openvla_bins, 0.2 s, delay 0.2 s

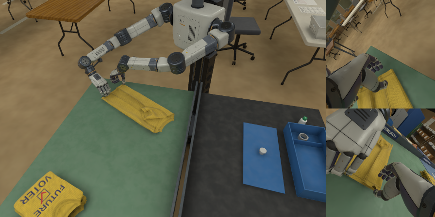R -383 -110 1395, 7 73 67, 79 38 -49, 41, tips 15 18 125, 21 74 125, 4 74 125, -13 75 122, -27 77 109. L -296 -186 1470, 4 72 69, 79 41 -47, 41, tips 15 -19 124, 21 -74 125, 4 -74 125, -12 -75 122, -28 -77 110. Camera 1769, 0 -70 -71

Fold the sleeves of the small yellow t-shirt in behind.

128 129 129 128 128 128 108 128 128 128 128 128 128 128 128 128 128 128 128 128 128 128 128 129 129 128 128 128 107 128 128 128 128 128 128 128 128 128 128 128 128 128 128 128
